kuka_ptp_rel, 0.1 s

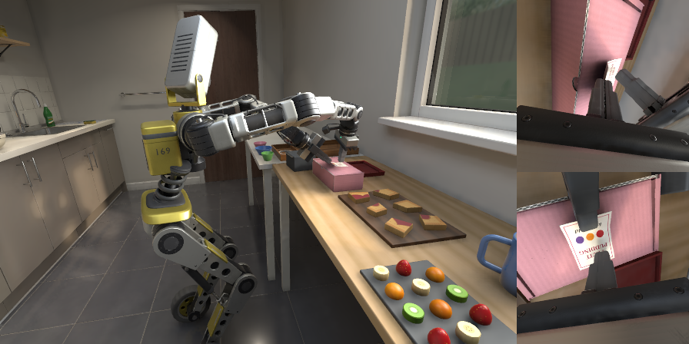R joints 104 20 -120 48 -48 71 34, 617 -155 93, 8 30 -95, 25 92 31, 0. L joints 101 -7 -111 78 -128 59 0, 556 -144 95, 74 -20 -64, 61 -17 77, 0. Torso joints 312. Base. Camera -97 -961 405, 36 87 -33, 92 -40 -5

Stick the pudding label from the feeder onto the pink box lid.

R: PTP_REL {A1 -0.38, A2 0.17, A3 -0.08, A4 0.52, A5 -0.21, A6 -0.67, A7 0.15}
L: GRIP(0.0)
